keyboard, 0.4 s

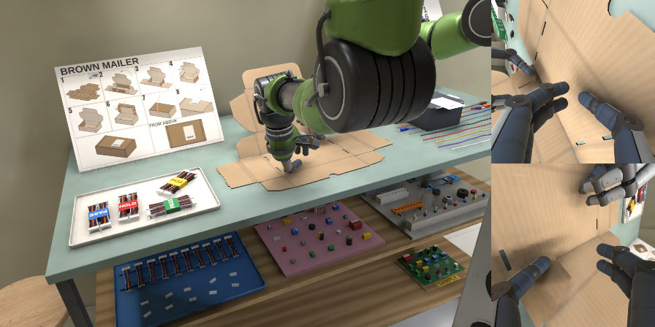R 154 385 919, -68 69 -25, -65 -72 -24, 59, tips 0 -39 146, 12 38 146, -12 38 146. L 104 417 806, 38 68 63, -36 73 -57, 11, tips 0 15 145, 12 -14 146, -12 -14 146. Base. Camera 443, -4 47 88, 100 8 0

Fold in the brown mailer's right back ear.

R> d12 r3 s3 j1 thumb 0 -1 1 L> z28
